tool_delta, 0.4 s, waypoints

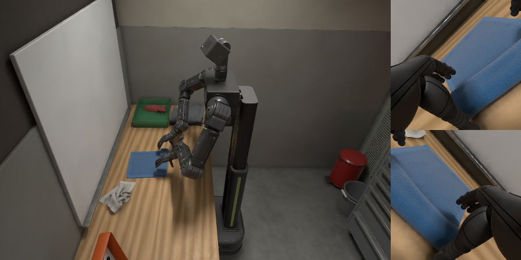R -178 1184 1405, -10 99 -4, -98 -11 -19, 81, tips 13 -11 103, 18 90 104, 3 90 105, -10 90 102, -24 88 85. L -171 1184 1230, -11 99 3, 99 11 -6, 81, tips 13 10 103, 18 -89 104, 4 -89 106, -11 -90 103, -23 -86 87. Base. Camera 1254, 1 59 81, 100 -2 0

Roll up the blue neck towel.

R500499505500500500489t500510501i500486501m500490500r500490500l500493504 L497494503499500498500t500500500i500500500m500500500r500500499l500499499
